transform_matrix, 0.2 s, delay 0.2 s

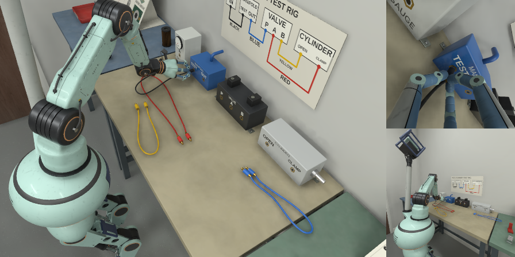R 571 347 54, 90 9 -42, 29 -85 44, 2, tips 0 -14 145, 1 0 139, -11 5 145. Base. Camera 62 -747 924, 31 61 -73, 90 -43 2
matrix: 0.319 0.288 0.903 0.571 0.523 -0.848 0.086 0.347 0.791 0.445 -0.421 0.054; gripper: 0.002; thumb: 0.000 -0.014 0.145; index: 0.001 0.000 0.139; middle: -0.011 0.005 0.145
base: 0.000 0.000 0.000

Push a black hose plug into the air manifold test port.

matrix: 0.316 0.285 0.905 0.585 0.521 -0.849 0.085 0.349 0.793 0.445 -0.417 0.052; thumb: 0.000 -0.011 0.144; index: 0.007 0.004 0.144; middle: -0.006 0.004 0.143
